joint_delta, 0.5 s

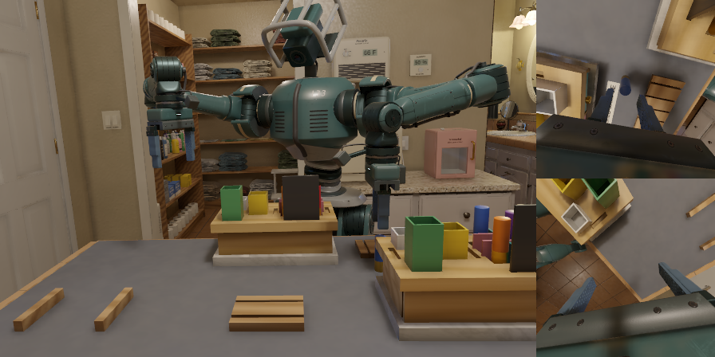R joints 104 32 -90 82 -79 98 -40, 518 -157 245, 0 0 -100, 100 1 0, 110. L joints 109 62 -116 105 -84 79 -25, 442 316 121, 0 -1 -100, -91 -41 0, 41. Torso joints 437. Base. Camera 1238 494 365, -86 -47 -18, -47 88 -4

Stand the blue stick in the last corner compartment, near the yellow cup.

R500500500500500500501500 L450493487492467450505500
